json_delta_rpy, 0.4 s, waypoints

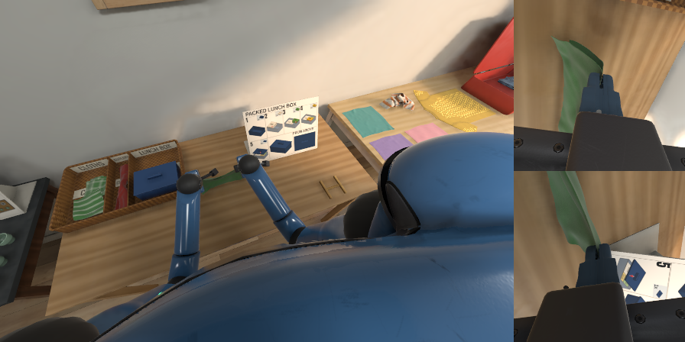R 542 -116 896, 54 0 -84, 84 0 54, 2. L 539 99 895, 54 0 -84, 84 0 54, 2. Base. Camera 95 -24 1597, 49 -18 -85, -35 -94 0

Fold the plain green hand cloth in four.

{"right": {"position": {"x": -15.8, "y": 0.6, "z": -10.0}, "rotation": {"roll": 0.1, "pitch": -0.3, "yaw": 0.0}, "grip": 0.00}, "left": {"position": {"x": -15.8, "y": 0.6, "z": -10.0}, "rotation": {"roll": -0.1, "pitch": -0.4, "yaw": 0.0}, "grip": 0.00}, "base": {"forward": -0.2, "left": 0.2, "turn_left": 0.0}}
